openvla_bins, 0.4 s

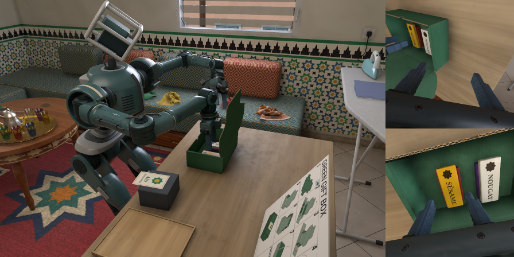R 81 63 1237, 11 89 44, 37 -45 81, 54. L 140 -118 1449, 10 98 -20, 52 12 84, 80. Base. Camera 725, -2 -88 -47

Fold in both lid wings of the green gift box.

108 120 82 132 138 104 184 139 128 105 138 135 120 186 128 128 128
